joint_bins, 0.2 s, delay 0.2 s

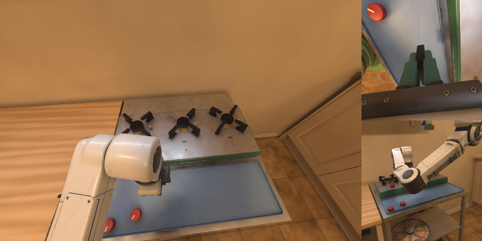R joints 70 -58 -99 114 -63 -110 -99, 572 294 895, -1 -1 -100, 98 21 -1, 14. Torso joints 417. Base. Head 10 54. Camera 514 208 1328, 58 10 -81, 17 -98 0

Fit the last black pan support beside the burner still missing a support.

160 115 117 98 122 131 154 0 127 128 128 128 128 128
